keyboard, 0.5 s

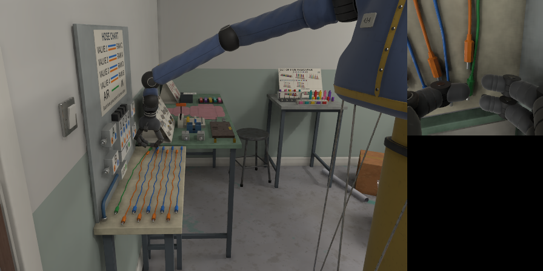R -282 580 1545, -11 98 19, -98 -14 14, 13, tips 0 -18 159, 15 17 160, -15 17 160. Base. Camera 606, 0 32 95, 100 -1 0

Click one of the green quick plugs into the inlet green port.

> d3 f11 l4
